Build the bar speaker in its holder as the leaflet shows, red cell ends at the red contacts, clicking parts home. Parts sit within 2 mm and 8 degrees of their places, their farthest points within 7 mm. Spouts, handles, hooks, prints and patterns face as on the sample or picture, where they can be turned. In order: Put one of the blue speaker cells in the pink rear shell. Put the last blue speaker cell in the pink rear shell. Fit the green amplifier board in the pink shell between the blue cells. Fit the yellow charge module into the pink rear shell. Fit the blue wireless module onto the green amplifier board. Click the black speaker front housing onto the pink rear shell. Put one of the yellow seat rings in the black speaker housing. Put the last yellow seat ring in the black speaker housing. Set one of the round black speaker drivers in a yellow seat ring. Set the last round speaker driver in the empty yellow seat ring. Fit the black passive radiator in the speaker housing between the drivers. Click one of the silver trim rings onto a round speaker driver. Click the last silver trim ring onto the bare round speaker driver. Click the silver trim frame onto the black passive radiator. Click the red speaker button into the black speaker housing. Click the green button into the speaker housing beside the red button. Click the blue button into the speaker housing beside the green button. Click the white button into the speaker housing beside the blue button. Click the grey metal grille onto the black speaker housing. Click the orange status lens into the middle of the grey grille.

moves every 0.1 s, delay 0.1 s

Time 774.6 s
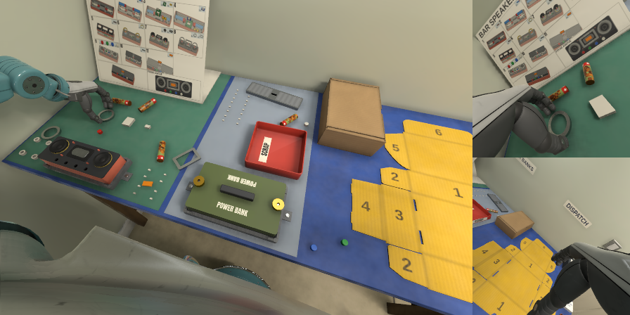C557 R625540250500600500530500595096t515488623i521606624m504606625e627550186 L391613364504600499497499400050t515486624i524421625m507421625e372539275 E518557

Lt500496500i500505500m500505500
Lt500496500i500504500m500505500
Lt500496500i500504500m500505500
Lt500496500i500504500m500505500
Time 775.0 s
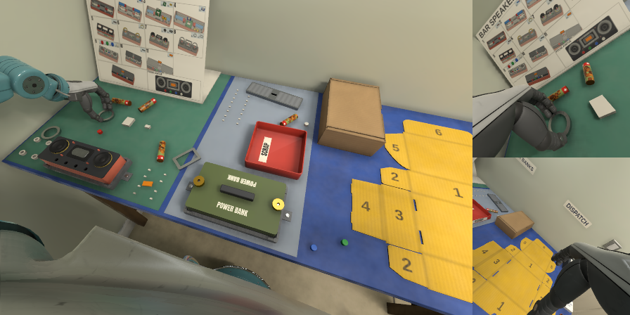C557 R625540250500600500530500595096t515488623i521606624m504606625e627550186 L391613364504600499497499400040t515482624i524426625m507427625e372539275 E518557

Lt500496500i500504500m500499500
Lt500496500i500504500m500498500
Lt500495500i500504500
Lt500495500i500504500
